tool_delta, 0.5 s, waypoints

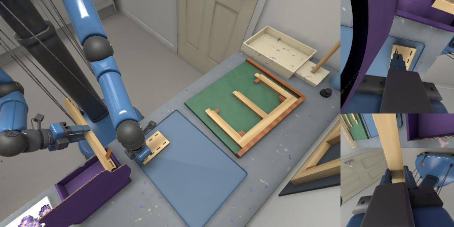R -369 627 285, 54 70 46, -54 71 -45, 36. L -140 691 210, 0 100 0, -69 -1 72, 2. Base. Camera 776, -4 86 50, 100 4 0

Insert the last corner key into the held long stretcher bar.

R500500500500500500490 L506600446481518456498 B500500500
